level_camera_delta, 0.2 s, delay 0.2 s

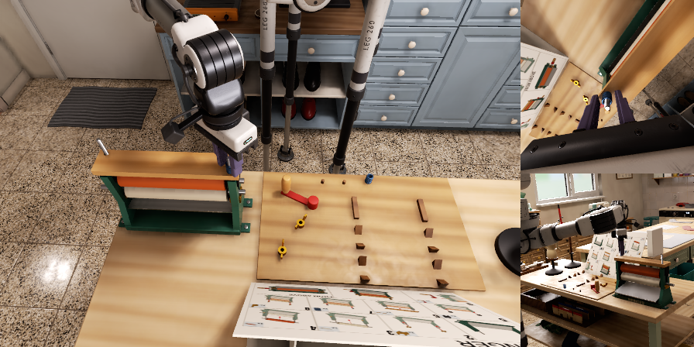R -69 481 382, -1 100 -1, -72 0 69, 28. Base. Camera 707, -2 80 60, 100 2 0

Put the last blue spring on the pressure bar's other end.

R506475502501499499506 B500500500
